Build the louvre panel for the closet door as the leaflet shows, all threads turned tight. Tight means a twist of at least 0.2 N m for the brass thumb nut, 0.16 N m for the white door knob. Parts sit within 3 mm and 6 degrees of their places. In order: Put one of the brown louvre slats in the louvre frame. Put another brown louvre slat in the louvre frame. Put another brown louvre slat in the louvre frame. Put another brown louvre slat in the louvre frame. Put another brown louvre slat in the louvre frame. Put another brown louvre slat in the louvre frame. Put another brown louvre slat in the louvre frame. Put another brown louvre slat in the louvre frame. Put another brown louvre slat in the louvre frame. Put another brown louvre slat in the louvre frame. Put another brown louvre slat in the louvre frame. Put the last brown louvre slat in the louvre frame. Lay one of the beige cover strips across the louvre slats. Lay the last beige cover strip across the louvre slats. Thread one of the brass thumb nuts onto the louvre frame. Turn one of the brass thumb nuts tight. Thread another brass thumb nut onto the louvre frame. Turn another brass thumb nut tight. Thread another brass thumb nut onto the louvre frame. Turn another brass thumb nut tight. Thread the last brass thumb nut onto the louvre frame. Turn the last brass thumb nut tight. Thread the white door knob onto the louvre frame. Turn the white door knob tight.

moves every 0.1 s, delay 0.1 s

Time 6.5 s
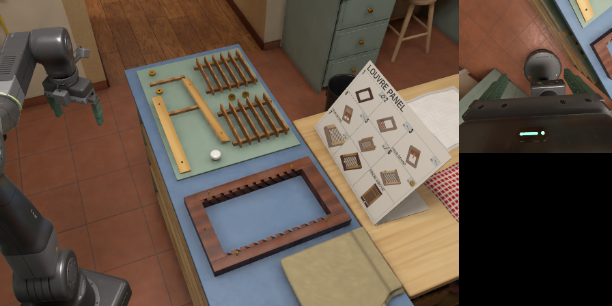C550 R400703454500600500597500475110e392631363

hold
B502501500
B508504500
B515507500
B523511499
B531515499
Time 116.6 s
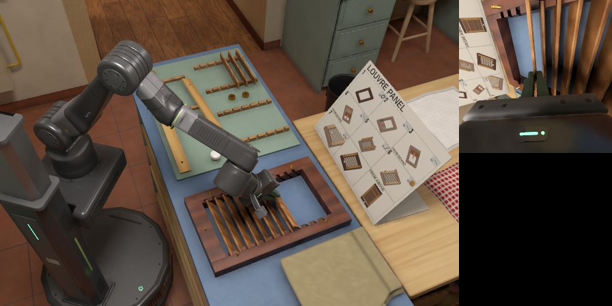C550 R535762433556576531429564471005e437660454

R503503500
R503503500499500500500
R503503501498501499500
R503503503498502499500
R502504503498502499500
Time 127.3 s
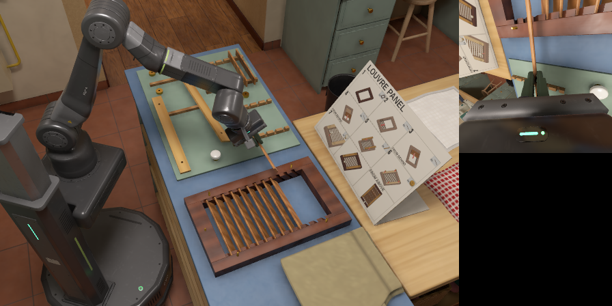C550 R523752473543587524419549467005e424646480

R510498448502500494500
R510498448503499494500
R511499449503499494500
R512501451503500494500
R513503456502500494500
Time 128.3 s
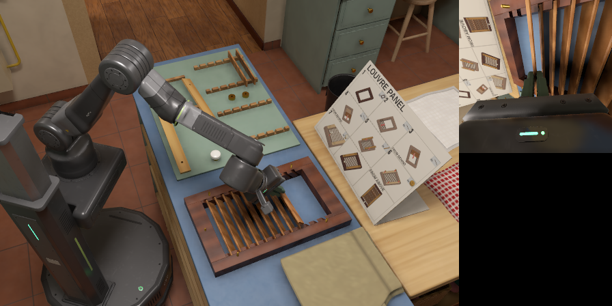C550 R538760434556577532429564470005e438660455

R502502502
R499499501
hold
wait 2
R499499502
hold
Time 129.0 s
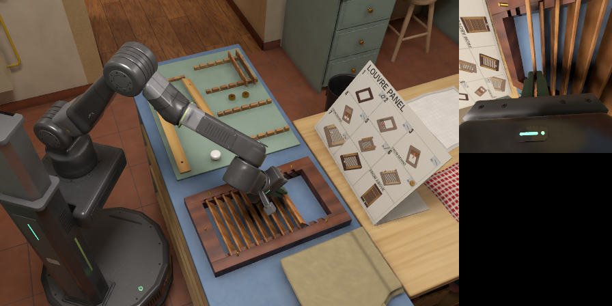C550 R540761435556577531429564470005e440662455

R499499502
hold
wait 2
R500500501
R502502501500500499500
R503504501
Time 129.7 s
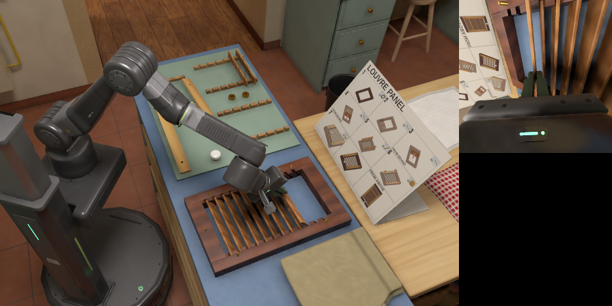C550 R540762436556577531429564470005e440662455

R503504501
R503503501
R503502500
R503503500
R503503501499501499500
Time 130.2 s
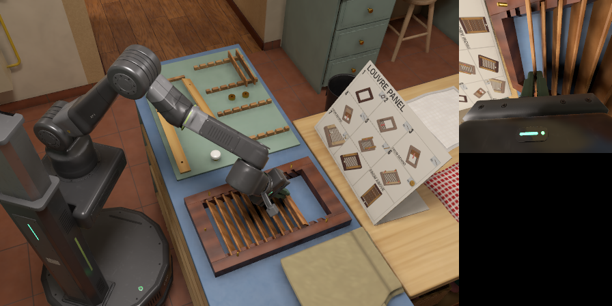C550 R542764435556576531429564470005e442664455

R503503503498502499500
R502503503497502499500
R502504503497502499500
R502504503
R502504503499501499500
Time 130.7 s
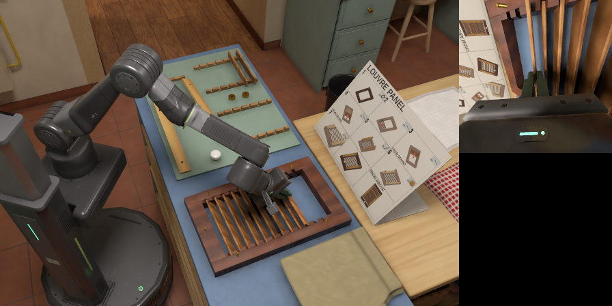C550 R544766436559577527430564470005e443664456

R502503502
R502503502
R503503503
R503504503
R502504502499501500500
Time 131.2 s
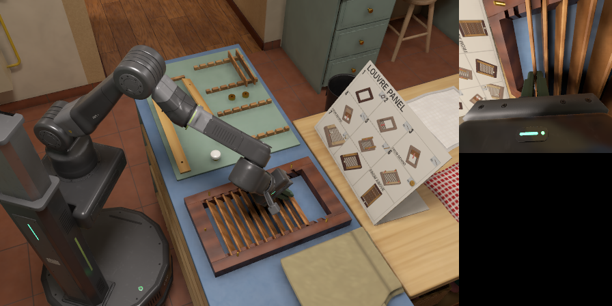C550 R546768437559576526430565470005e444666457

R502503502
R502503503500500500500
R503504502
R502503502500500500510
R501501502500500500506
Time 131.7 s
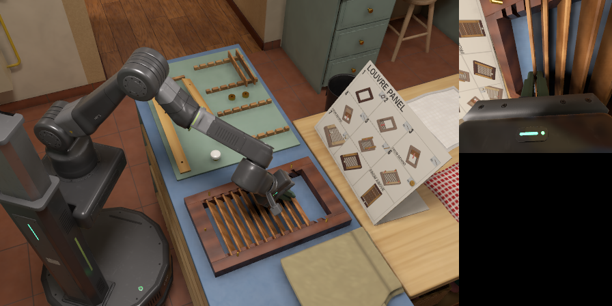C550 R547771438559576525430564470005e446667457

hold
hold
hold
hold
hold
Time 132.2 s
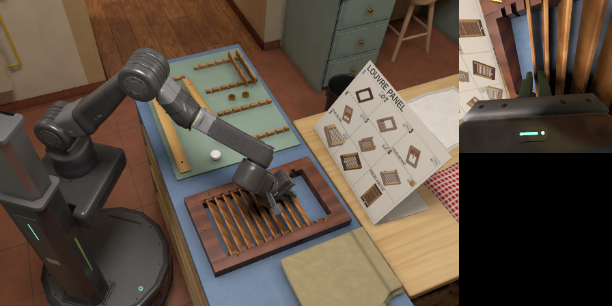C550 R548771438559577525429564470011e447668457

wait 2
R489486496
R479473493500500500511
R472466497
R472469506499500502500
R478479526498500504500
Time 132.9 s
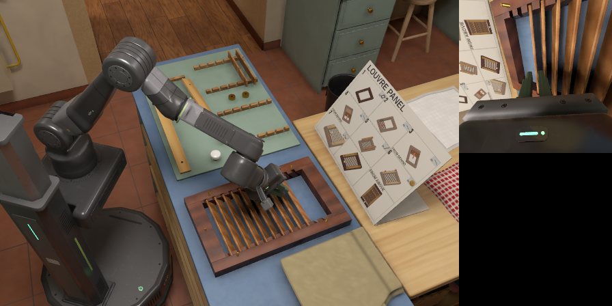C550 R539760437559577525429564470011e439660458

R484491545497500506500
R488499554497500506500
R489500555497500506500
R489500554498500507500
R489500554498500507500
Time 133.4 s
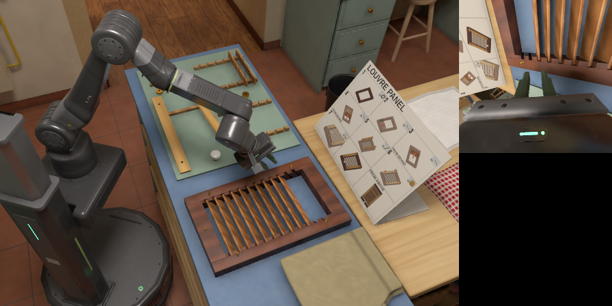C550 R531757461551584521423555468022e431651472

R488500554497500506500
R489499554497500506500
R489500554498501506500
R489500554498501506500
R488500554498500506500
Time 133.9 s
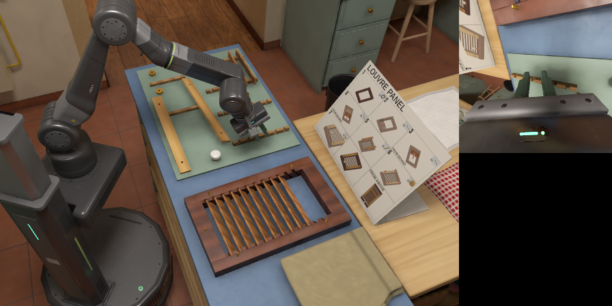C550 R526757491540590516417544466022e428648487

R489499554498500506500
R489500553497500506500
R488500553497500506500
R488499554498500506500
R489499554498500506500
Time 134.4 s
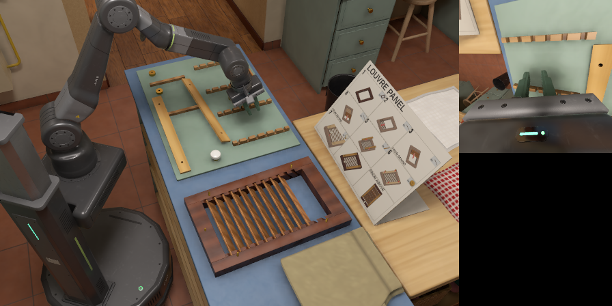C550 R521757517531594512413533464022e426649501

R489500553498500506500
R489500553498500506500
R488499553498500507500
R488499553498500507500
R489499553498500506500
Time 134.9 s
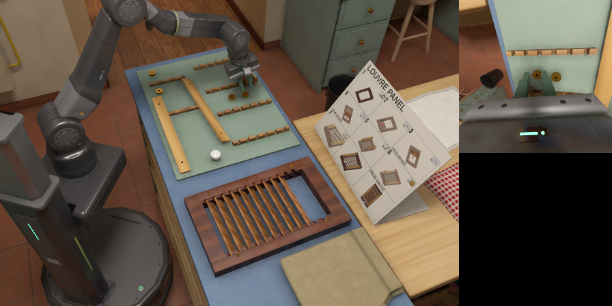C550 R514757550518598507409519463022e427654516

R489499553498501506500
R489499553498501506500
R488499552498500506500
R488499552498500506500
R489500549498500506500
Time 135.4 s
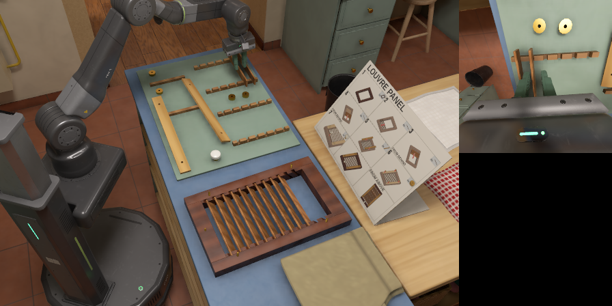C550 R509757579506600502407507464022e429665532

R491505539499500504500
R494508526499500503500
R496505512
R498502503
hold
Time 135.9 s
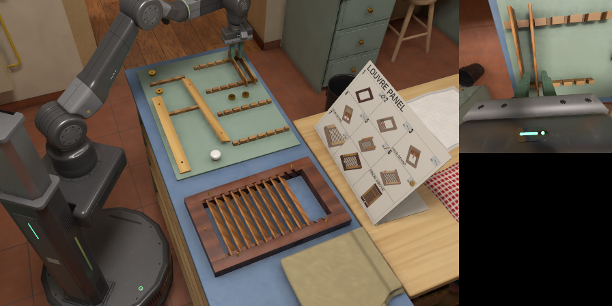C550 R506760595500600499407500464022e432677544

hold
hold
hold
R499499498
R499498497
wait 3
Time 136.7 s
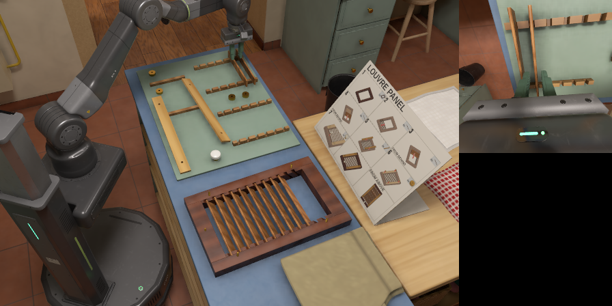C550 R506760594500600500407500464022e432676544

R499509499
R499517498
R499520498
R499516499
R499509499
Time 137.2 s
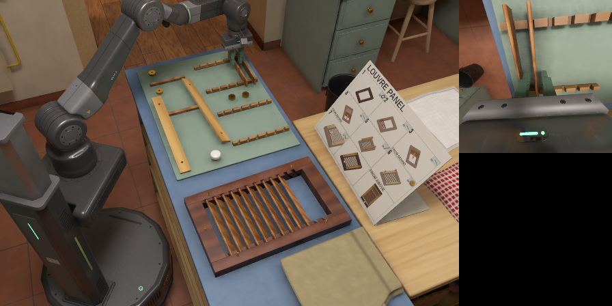C550 R506767594500600500407500464022e433678544

hold
hold
R499498500501500500478
hold
hold
hold
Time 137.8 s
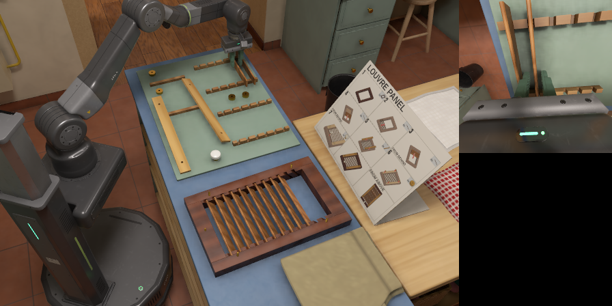C550 R506768594500600500407500464022e433679545

hold
hold
hold
hold
R499480499
R499463497
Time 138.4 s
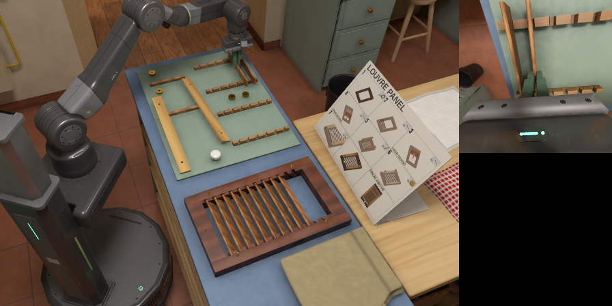C550 R506768594500600500407500464005e433679545

R502461483501500498500
R505471469502500496500
R508483456502500495500
R509493450502500495500
R510499448503500494500
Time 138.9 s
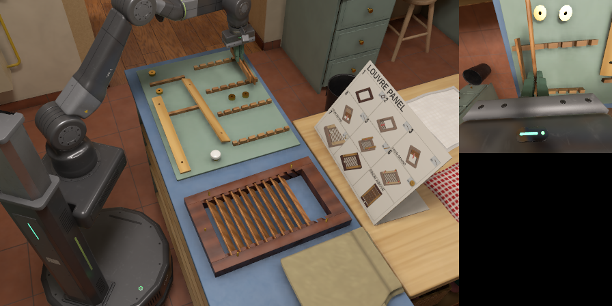C550 R509753579506600503407506464005e429667535

R510499447503499494500
R509498447503499494500
R510499447502500494500
R510499448502500494500
R510499448503499494500
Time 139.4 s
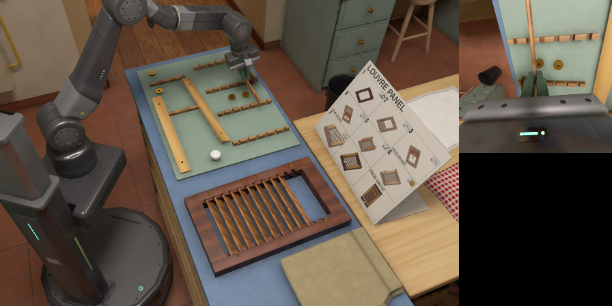C550 R515753551517598509409519464005e427655518

R510498447503499494500
R509498447503500494500
R510498448503500494500
R510499448503500494500
R510499447503500494500
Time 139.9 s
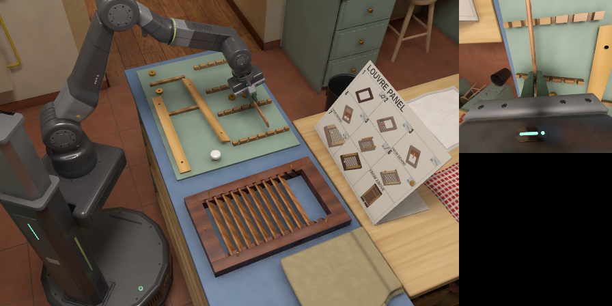C550 R521752522527595515412531464005e426649503

R509499447502499494500
R510498448502499494500
R510498448503500494500
R510498448503500494500
R510498448503500494500
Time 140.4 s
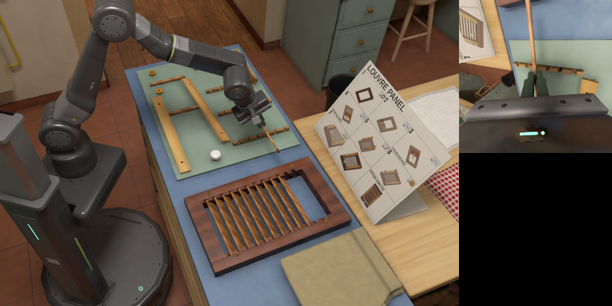C550 R527752493537590521416543465005e427648490

R510499449503500494500
R510499448503499494500
R510498448503499494500
R509499448503500494500
R510498449503500494500
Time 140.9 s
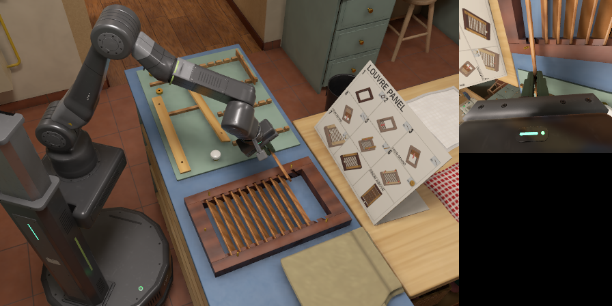C550 R533752465547584526422554467005e430650475

R510498449502500494500
R511500450502500494500
R512503455503500494500
R515511471502500496500
R518518487501500498500
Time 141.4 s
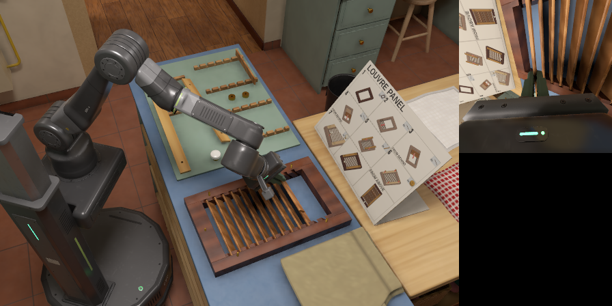C550 R538752440555578530428563470005e435656460

R518520500
R514517505500500499500
R507510505
hold
hold
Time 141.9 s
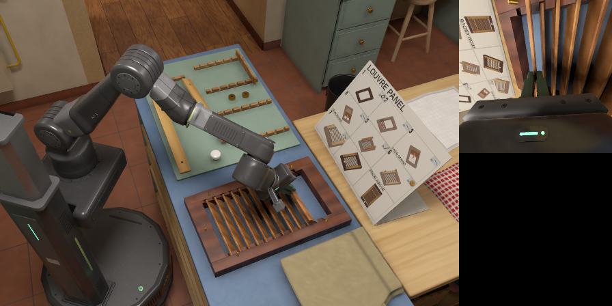C550 R546761438557576531429564471005e443664456

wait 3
R499499502
R500499503
hold
R499500501
hold
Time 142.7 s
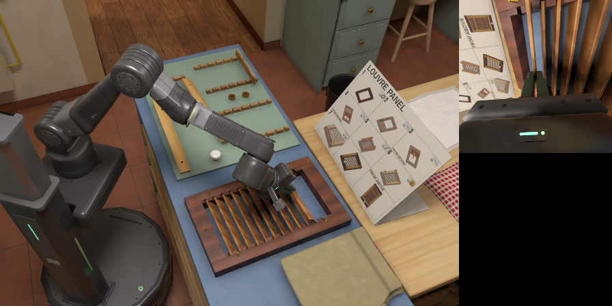C550 R546761438557576531429564471005e443664457

hold
R500500501
R502502502
R503503502
R503504502
R502503501
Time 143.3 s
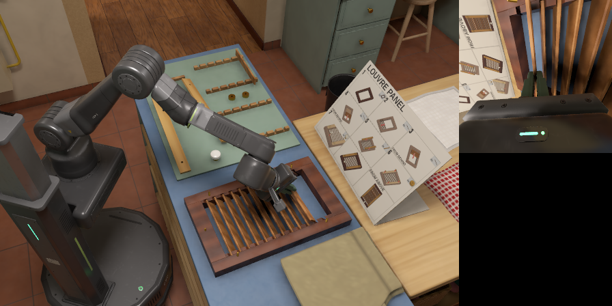C550 R547762438557576531429564471005e444665457

R503502500
R503503500499500500500
R503504501498501500500
R502503502498502499500
R502503502498502499500
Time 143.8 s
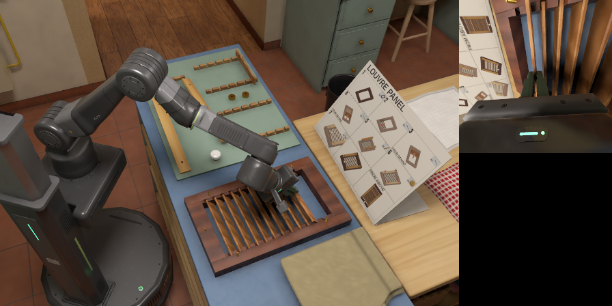C550 R549765439557577530429564470005e446667457

R502504503498502499500
R502504503
R502504503499501500500
R502503502
R502503503
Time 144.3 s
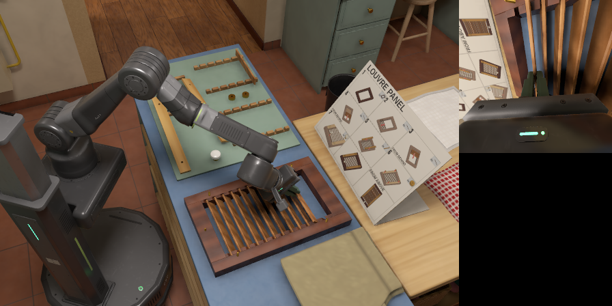C550 R551767439559577526429564470005e447668458

R502503503
R503504503499500499500
R503504502
R502504502
R502503502
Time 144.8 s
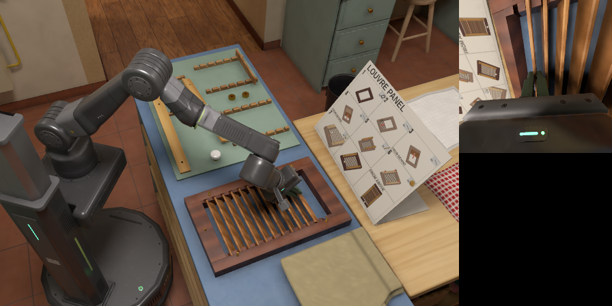C550 R552769440559577525429564470005e448669459

R503504502
R502503502500500500510
R500501502500500500506
R499499501
hold
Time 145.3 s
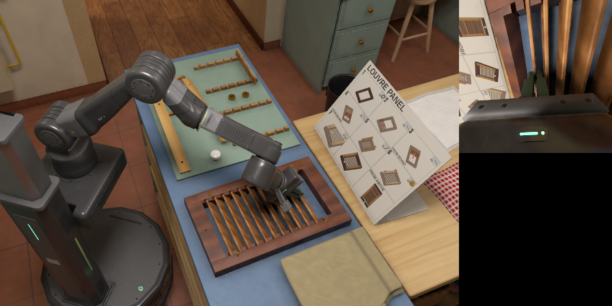C550 R554771441559577525429564470008e450671459

hold
hold
hold
hold
R489486497
R479473493500500500511
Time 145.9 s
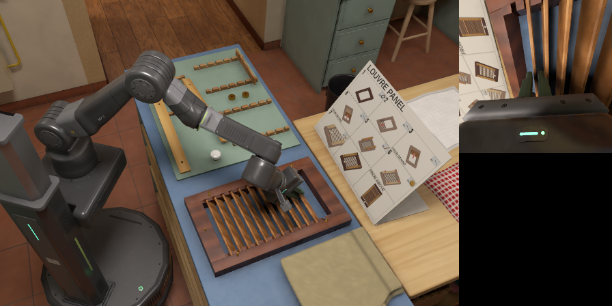C550 R553771441559577525429564470011e450671459

R473466497500500501500
R473469506499500502500
R478479526498500504500
R484491544497500506500
R489498554497500506500
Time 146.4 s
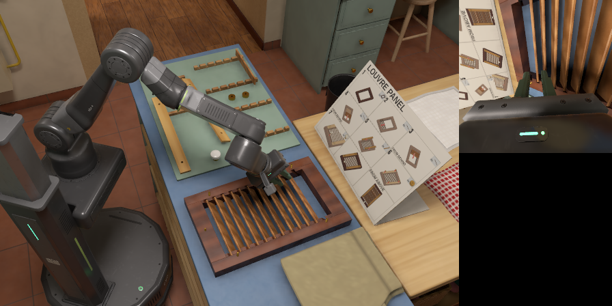C550 R541757446556579524427561469022e438658463

R490500555497501506500
R489500555498501506500
R489499555498500506500
R490500554497500506500
R490500554497500506500
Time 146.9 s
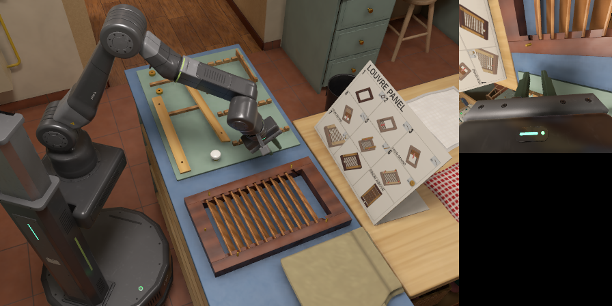C550 R535757476546586519420550467022e433652479

R490500554498500506500
R489500554498500507500
R489500554498500507500
R489499554498500506500
R489499553497500506500
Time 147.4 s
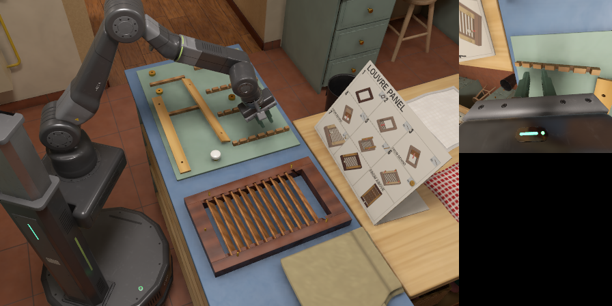C550 R530757506535592515414538465022e432652494

R489499553497501506500
R489500553498501506500
R490500554498500506500
R490499553498500506500
R489499553498500506500
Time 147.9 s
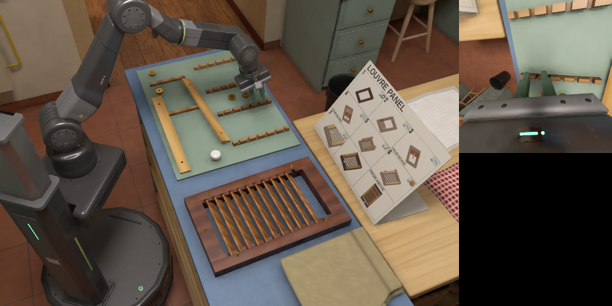C550 R525757535525596510410526464022e431655509

R488499553498500506500
R489499553498500506500
R489499553498500506500
R489499553498500506500
R489499553498500506500
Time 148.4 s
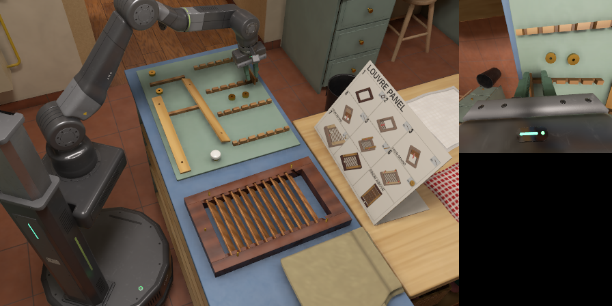C550 R520757564513599505408514464022e433663525

R489499553498500506500
R489499552498500506500
R490500549498500506500
R492505539499500504500
R494509526499500503500
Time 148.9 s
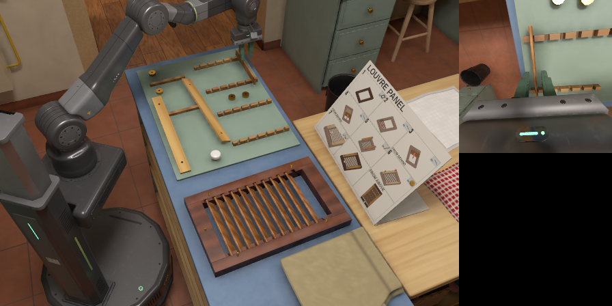C550 R515757593502600500407502464022e436680542

R496506512
hold
hold
hold
hold
R499499499
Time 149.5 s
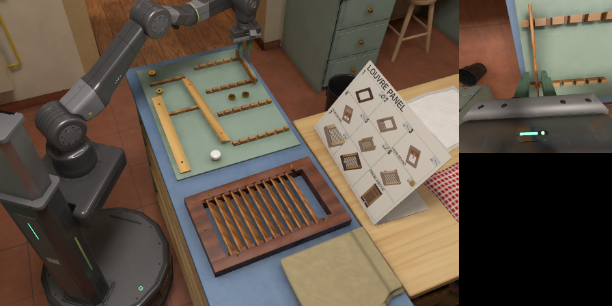C550 R514760597500600500407500464022e437687547

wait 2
R499508498
R499517497501501500500
R499519497
R499515498
R499508499
